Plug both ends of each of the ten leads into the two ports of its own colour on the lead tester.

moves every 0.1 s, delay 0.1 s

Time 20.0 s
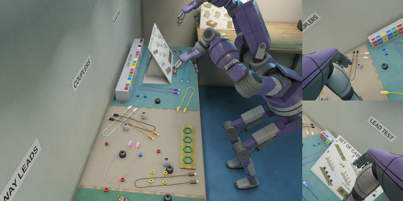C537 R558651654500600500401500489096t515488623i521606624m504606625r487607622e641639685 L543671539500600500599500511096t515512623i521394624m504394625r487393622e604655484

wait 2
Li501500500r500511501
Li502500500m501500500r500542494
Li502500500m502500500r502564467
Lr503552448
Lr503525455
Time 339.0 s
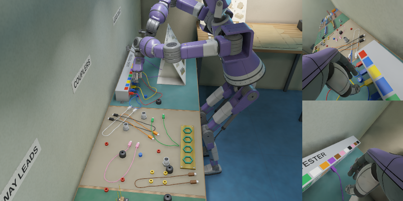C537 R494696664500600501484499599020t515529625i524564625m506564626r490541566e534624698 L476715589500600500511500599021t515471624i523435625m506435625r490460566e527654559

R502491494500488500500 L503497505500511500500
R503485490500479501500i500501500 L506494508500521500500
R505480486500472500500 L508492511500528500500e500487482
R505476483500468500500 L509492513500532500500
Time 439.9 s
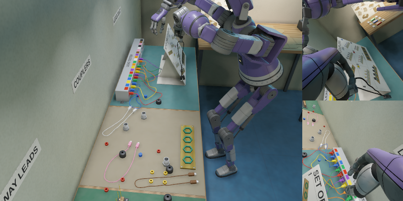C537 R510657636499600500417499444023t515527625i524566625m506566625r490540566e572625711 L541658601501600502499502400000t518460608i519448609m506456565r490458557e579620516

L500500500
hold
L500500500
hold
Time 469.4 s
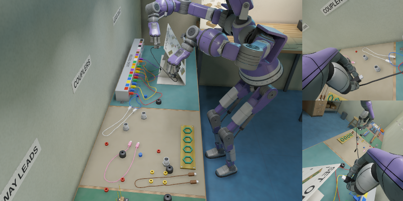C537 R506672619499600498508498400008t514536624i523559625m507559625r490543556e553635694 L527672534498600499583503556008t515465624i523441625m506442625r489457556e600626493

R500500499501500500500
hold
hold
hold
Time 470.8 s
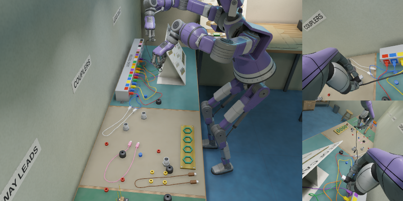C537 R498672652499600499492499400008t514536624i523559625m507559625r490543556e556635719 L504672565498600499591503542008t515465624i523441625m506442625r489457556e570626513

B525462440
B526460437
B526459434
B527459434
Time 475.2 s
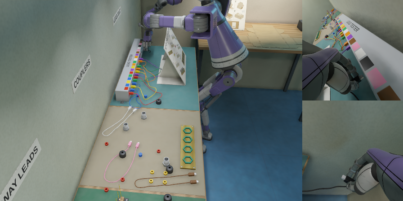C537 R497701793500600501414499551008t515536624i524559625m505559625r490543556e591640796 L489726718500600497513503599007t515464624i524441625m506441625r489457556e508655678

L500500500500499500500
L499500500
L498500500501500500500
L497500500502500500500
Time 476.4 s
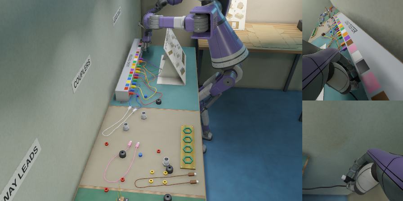C537 R497701793500600501414499551008t515536624i524559625m505559625r490543556e591640796 L486727719490600501512500599007t515464624i524441626m506441625r489457556e507660675

L496500499500499503500e502517495
hold
L497500500
hold
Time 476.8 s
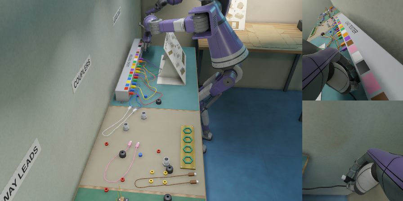C537 R497701793500600501414499551008t515536624i524559625m505559625r490543556e591640796 L485727719488599501511500599007t514464624i524441625m505442625r489457556e508664674

L496500500500500500500t504475490i498513495m500512495
L495500500500500498500t504473489m500513494
L493499501500500496500
L490498501499500494500i497513495
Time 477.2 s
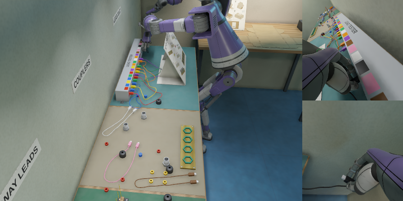C537 R497701793500600501414499551008t515536624i524559625m505559625r490543556e591640796 L485727719492600501511500599007t514464624i524442625m506442625r489457556e508664674

L489498501499500493500
L489498501500500495500
L490499501500500497500t507474488i499514494
Lt505473488i499514495
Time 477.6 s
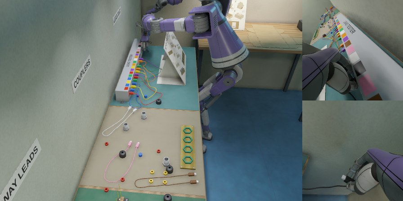C537 R497701793499600501414499551008t515536624i524559625m505559625r490543556e591640796 L484726719500600500511500599007t513464624i522441625m506442625r489457556e510663677

L491500500
hold
hold
L492500500t503486495i500507497m500507497
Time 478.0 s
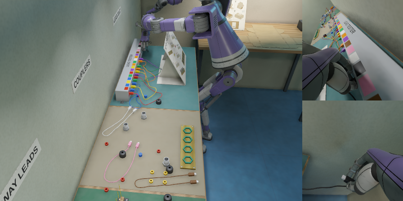C537 R497701793499600501414499551008t515536624i524559625m505559625r490543556e591640796 L484726719500600500511500599007t513463624i522441625m506442625r489457556e510663677

Rt501518493i497490496 L494500500t501500500i501500500m500501500
L497500499t500501500i500499500m500499500
L501501498t500501500i500498500m500499500
L505502498t500501500i500498500m500498500
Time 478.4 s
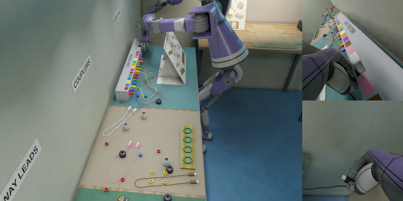C537 R497701793500600501414499551008t514536624i523559625m505559625r490543556e591640796 L484726719499600500511500599011t513466624i522440626m506440626r489457556e509663676

L508503498500499499500t500502500i500497500m500497500
L509503499t501505500i501496500m500495500r500501504
L506502499t502505500i501497500m500497500r500501505
Lt502503500r501501505
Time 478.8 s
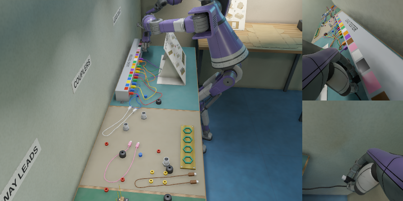C537 R497701793500600501414499551008t514536624i523559625m505559625r490543556e591640796 L487727718500600500510500600019t514470624i523436626m506435626r489458559e509665675

L501501500i501500500r501501505
Lr500501505
Lr500501504
hold
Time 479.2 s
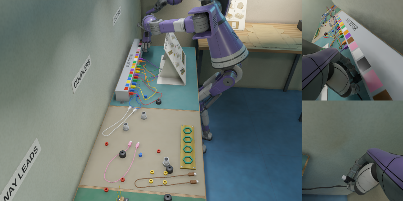C537 R497701793500600501414499551008t514536624i523559625m505559625r490543556e591640796 L487728718500600500510500600020t515471624i524436626m506435626r490459565e509665675

hold
L500500499r500500501
hold
hold
hold
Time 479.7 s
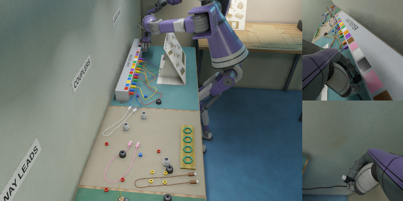C537 R497701793500600501414499551008t514536624i523559625m505559625r490543556e591640796 L487728718500600500510500600020t515471624i524436626m506435626r490460566e509665674

Lt504492501i498505500m498510497
hold
Li498505500m499509497
Lt502495499i499505499m500509496
Lt503493498i499505500
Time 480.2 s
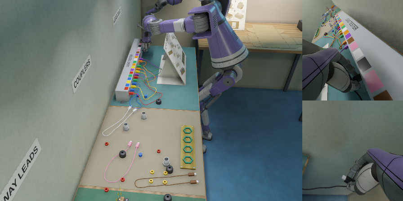C537 R497701793500600501414499551008t514536624i523559625m505559625r490543556e591640796 L487728718500600500510500600007t518465626i522440626m504445623r490460566e509665674

Lt503492497i499505499
Lt503490497i499505499
Lt503488496i499507498
L499500499t503485495i499507498
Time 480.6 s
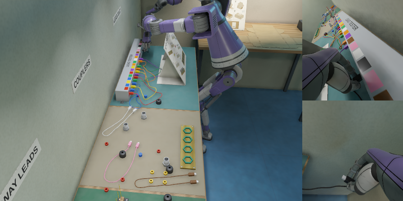C537 R497701793500600501414499551008t514536624i523559625m505559625r490543556e591640796 L487728718500600500510500599005t519466625i521442626m504448622r490460566e509665674

Lt503483494i499508498
hold
hold
L498500500e499494500
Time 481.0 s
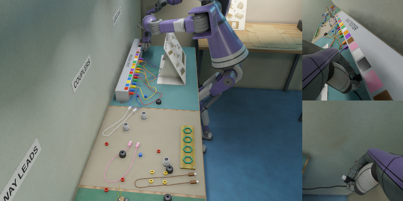C537 R497701793500600501414499551008t514536624i523559625m505559625r490543556e591640796 L487728718500600500510500599005t518465625i520442627m504448622r490460566e509665674

L497499500e498492501
L495499500501500501500e498494501
L492498501e500494502
L489498501e501494503
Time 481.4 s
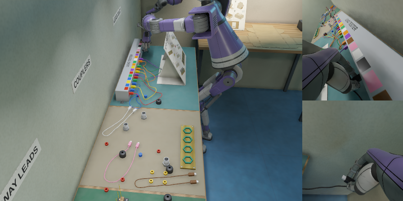C537 R497701793499600501414499551008t514536624i523559625m505559625r490543556e591640796 L487727718500600500511500599005t517464625i520442627m504448622r490460566e508662675

L487499501
L485500500500500501500t503498500m501506498
L486499500t504497500m501508496
L486499500t506495500
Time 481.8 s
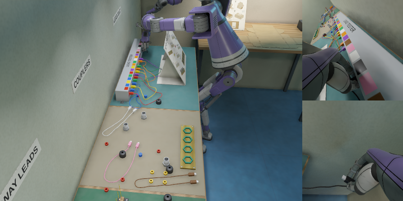C537 R497701793499600501414499551008t514536624i523559625m505559625r490543556e591640796 L485727718501600500511500599005t518466625i520441627m504448622r490460566e509662676

L485499501t507492499i500508498m500505498
L484499501t506489498i500506498
Lt503487496i501505498
hold
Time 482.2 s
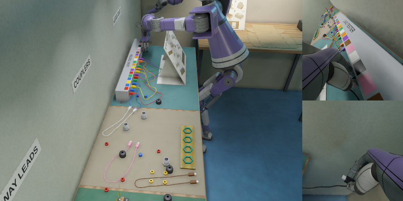C537 R498701793499600502414499551008t514536624i523559625m505559625r490543556e591640796 L485727719502600500511500599005t521464626i520440627m503447623r490460566e509662677

hold
L488500499t493501498i502504498m504497501
L491500499t492507499i502498498m505489503
L495500498t491510498i503496497m506485502
L498499497t496509499i503497498m505484503
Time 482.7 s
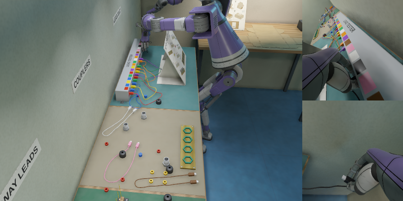C537 R497701793499600501414499551008t514536624i523559625m505559625r490543556e591640796 L485727719501600500511500599010t515466624i523438626m505445623r490460566e509662677

L501492496t500503500i502498498m505484503
L504483496t502500501i500499500m504486503e492487493
L509477500t502498501i499500501m499500500e493480495
L509475500m497506499e494477497
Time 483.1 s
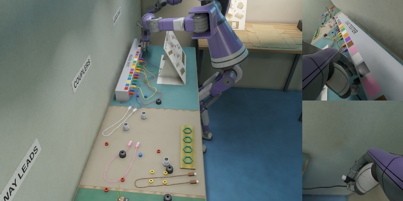C537 R496701793500600501414499551008t514536624i523559625m505559625r490543556e591640796 L486723718499600500511500599025t514472624i525435624m510428626r490460566e506657674

L506479500m497507499e495481497
L503487499e497487499
Rt503517494m500490496 L502494499m499502500
hold
